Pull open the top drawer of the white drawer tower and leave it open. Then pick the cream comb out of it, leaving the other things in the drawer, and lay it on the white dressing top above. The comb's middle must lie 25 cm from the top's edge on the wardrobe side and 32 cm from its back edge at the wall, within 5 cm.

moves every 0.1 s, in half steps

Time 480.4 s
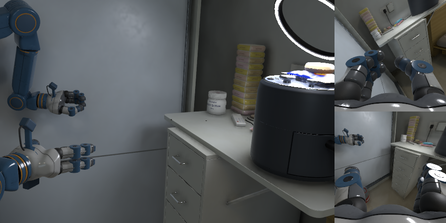C515 R445570421532507594595501468115t500428616i515570617m485570617e411491360 L421577555600507506503542409015t500519614i515481616m485481616e382501530

R500538500e500540500 L500538500t500498500i500502500m500502500e500540500
R500540500e500540500 L500540500t500496498i500504498m500504498e500540500
R500542500e500542500 L500540500t500492496i500507497m500507497e500542500
R500540500e500540500 L500538500t500505503i500497502m500497502e500540500
R500536500e500538500 L498536500t500507504i500495503m500495503e500538500
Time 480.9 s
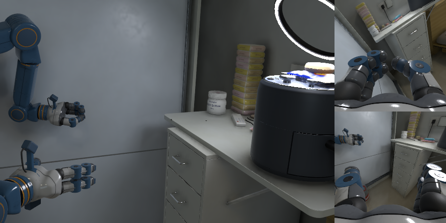C515 R445581421532507594595501468115t500428616i515570617m485570617e411502360 L421588555600507506503542409007t500514612i515485615m485485615e382512530

R498534498e498534502 L498536498e500536500
R498536498e498538502 L500538498e500538500
R500540500e500542500 L500540500e500540500
R500538500e498538500 L500536500e500538500
R500528500e494530503 L500528500e498530496
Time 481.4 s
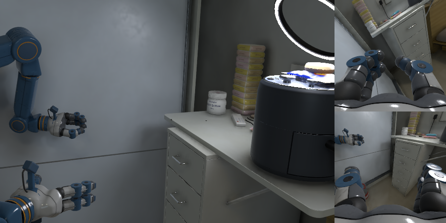C515 R445592421532507594595501468115t500428616i515570617m485570617e411513360 L421599555600507506503542409019t500521616i515480617m485480617e382522530

R500516500e494518503 L500516500e498518496
hold
hold
hold
hold
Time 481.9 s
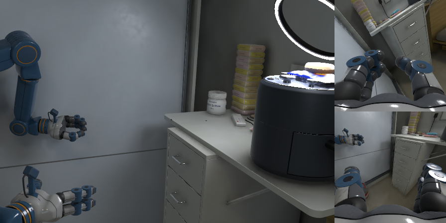C515 R445594421532507594595501468115t500428616i515570617m485570617e410515361 L421601555600507506503542409019t500522616i515480617m485480617e382525529

hold
hold
L510502501498498498500
L532508501494494497500
L558512503486490495500
L582514501477484494500e515512485
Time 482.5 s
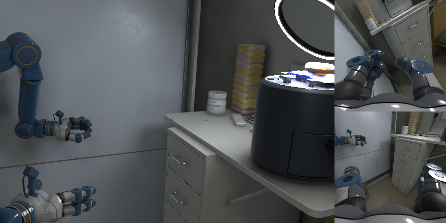C515 R445594421532507594595501468115t500428616i515570617m485570617e410515361 L428602556599505510507537407019t500522616i515480617m485480617e382526529

L604514497469476491500e520516478
L622514490457472486500e520518478
L629512481442468483500e520520476
L630510467430464482500e522518470
L626508451416462481500e521518468
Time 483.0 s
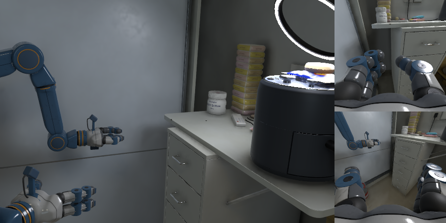C515 R445594421532507594595501468115t500428616i515570617m485570617e410515361 L461606552594502535535490407019t500522616i515480617m485480617e388531523

L619510436406464480500e521518466
L608510421398466481500e518516470
L596508405394470481500e514514475
L581504397396476483500e516512471
L570498398406480484500
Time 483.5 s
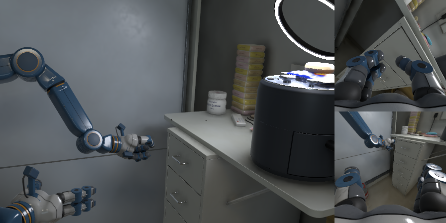C515 R445594421532507594595501468115t500428616i515570617m485570617e410515361 L489608530583528549547418467019t500522616i515480617m485480617e393536515

L556492407419484487500
L542488424435490490500
L526490448455494494500e505502490
L512494473478498496500
hold
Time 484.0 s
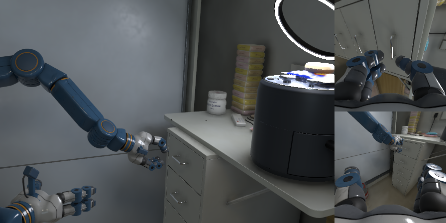C515 R445594421532507594595501468115t500428616i515570617m485570617e410515361 L499606513582544538540410518019t500522616i515480617m485480617e394538511

L500500500
L500498500500500500500
hold
L504500502
L517508509
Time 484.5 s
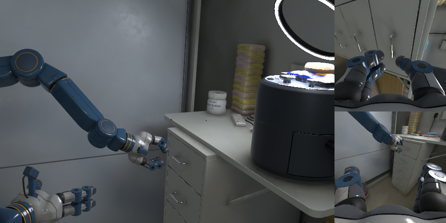C515 R445594421532507594595501468115t500428616i515570617m485570617e410515361 L500606513582544537540410518019t500522616i515480617m485480617e394538511

L529514514
L542520519
L544520518
L537518515
L529514514
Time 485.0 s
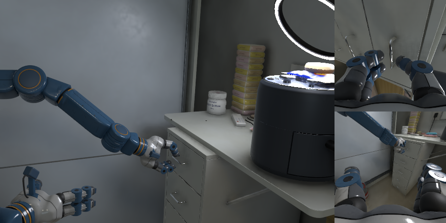C515 R445594421532507594595501468115t500428616i515570617m485570617e410515361 L510611517582544537540410518019t500522616i515480617m485480617e397551506

L525512512
L519510508
L508504503
hold
hold
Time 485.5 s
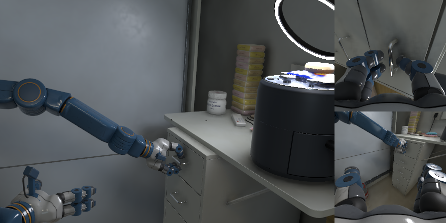C515 R445594421532507594595501468115t500428616i515570617m485570617e410515361 L514614519582544537540410518019t500522616i515480617m485480617e398559502

Lt500495500i500505500m500505500
hold
Lt500495500i500505500m500505500
Lt500495500i500506500m500506500
Lt500495500i500507503m500507503
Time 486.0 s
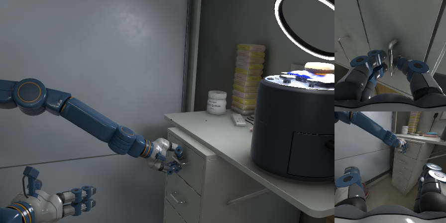C515 R445594421532507594595501468115t500428616i515570617m485570617e410515361 L514614519582544537540410518008t500516616i515485618m485485618e398559502

Lt500495500i500507502m500507502
Lt500494500i500508500m500508500
Lt500499499i500506498m500506498
L496500498t500497497i500504497m500504497
L485502493500500502500t500494495i500505496m500505496
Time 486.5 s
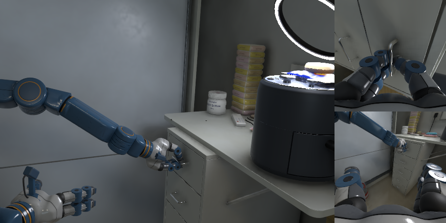C515 R445594421532507594595501468115t500428616i515570617m485570617e411515361 L513614519582544537540410518000t500513616i515492619m485492619e398559503

L469500487498500504500t500490493i500506496m500506496
L452498478498500504500t500491494i500504497m500504497
R498498500 L437498471498500504500t500492495m500503498
L423500464497500506500t500494496
L412500459497500508500e482428524
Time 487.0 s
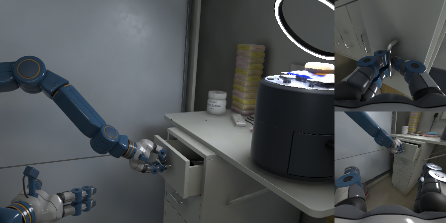C515 R445594421532507594595501468115t500428616i515570617m485570617e410515361 L498614512580548536544412520000t500510614i515494617m485493618e395543510

L406500458497500508500e481434518
L406500458497500508500e479440516
L406500458497500508500t500495497
L406500456497500508500m500504498
L404500456497500508500
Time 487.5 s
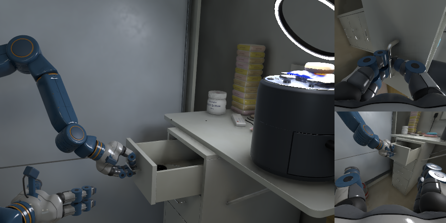C515 R445594421532507594595501468115t500428616i515570617m485570617e410515361 L475613502577554535549416522000t500510614i515493617m485493618e390528514

L406500458497500508500
L410500460497500508500
L417500463497500508500
L429498468497500506500
L444498475498500504500
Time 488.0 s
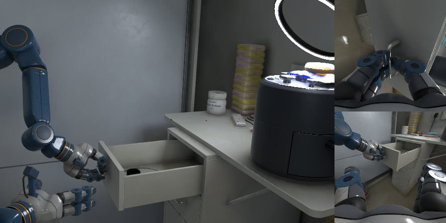C515 R445594421532507594595501468115t500428616i515570617m485570617e410515361 L451614491573560532555420525000t500510614i515494617m485494618e387520515

L462498481498500504500
L475498488
hold
hold
hold
hold
hold
Li500504498
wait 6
Rt500503500i500496500m500496500 L498498498t500498499i500502499m500502499
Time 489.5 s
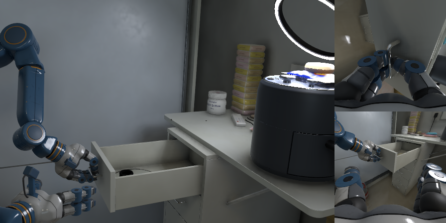C515 R445594421532507594595501468115t500428616i515570617m485570617e410515361 L447614489572562532556421525000t500510614i515494617m485494618e387519515

R500496502t500510500i500490500m500490500 Lt500499500i500501500m500501500
R503494510496502502500t500512500i500488500m500488500 Lt500501500i500496500m500498498
R510490521493504507500t500511499i500490499m500490499 L498498498t500501500i500497498m500497498
R517484539487508511500t500510499i500490499m500490499 Lt500502499i500495499m500494499
R525476552481510514500t500511500i500489500m500489500 L498496498t500502499i500496498m500496499e499494492
